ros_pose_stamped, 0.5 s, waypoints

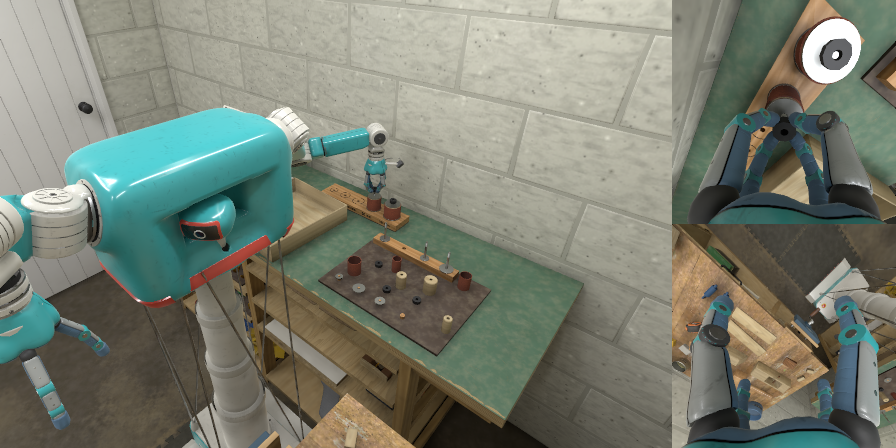R 298 -379 454, 1 -9 -100, 2 100 -9, 126, tips 0 -73 123, 72 0 123, 0 72 123, -72 0 123. L -14 738 118, 1 1 -100, 98 -21 1, 19, tips 0 16 122, 16 0 123, 0 -16 122, -16 0 123. Base. Camera 775 -360 901, -55 61 -58, 75 66 -1
right_pose: {position: {x: 0.2979, y: -0.3789, z: 0.4543}, orientation: {x: 0.011, y: 0.999, z: -0.044, w: 0.005}}
right_gripper: {position: 0.1261}
right_thumb: {thumb_x: 0.0000, thumb_y: -0.0726, thumb_z: 0.1232}
right_index: {index_x: 0.0725, index_y: 0.0000, index_z: 0.1232}
right_middle: {middle_x: 0.0000, middle_y: 0.0724, middle_z: 0.1233}
right_ring: {ring_x: -0.0724, ring_y: 0.0000, ring_z: 0.1232}
left_pose: {position: {x: -0.0141, y: 0.7377, z: 0.1178}, orientation: {x: 0.778, y: 0.628, z: 0.006, w: 0.001}}
left_gripper: {position: 0.0192}
left_thumb: {thumb_x: 0.0000, thumb_y: 0.0165, thumb_z: 0.1222}
left_index: {index_x: 0.0158, index_y: 0.0000, index_z: 0.1232}
left_middle: {middle_x: 0.0000, middle_y: -0.0161, middle_z: 0.1222}
left_ring: {ring_x: -0.0165, ring_y: 0.0000, ring_z: 0.1229}
base: {forward: 0.0000, left: 0.0000, turn_left: 0.000}

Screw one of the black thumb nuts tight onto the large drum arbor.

right_pose: {position: {x: 0.2982, y: -0.3790, z: 0.4541}, orientation: {x: 0.011, y: 0.999, z: -0.044, w: 0.005}}
left_pose: {position: {x: -0.0137, y: 0.7390, z: 0.1132}, orientation: {x: 0.778, y: 0.628, z: 0.006, w: 0.001}}
left_gripper: {position: 0.0043}
left_thumb: {thumb_x: 0.0000, thumb_y: 0.0042, thumb_z: 0.1160}
left_index: {index_x: -0.0043, index_y: 0.0010, index_z: 0.1130}
left_middle: {middle_x: 0.0000, middle_y: 0.0013, middle_z: 0.1125}
left_ring: {ring_x: 0.0035, ring_y: 0.0010, ring_z: 0.1129}
base: {forward: 0.0001, left: 0.0000, turn_left: 0.000}
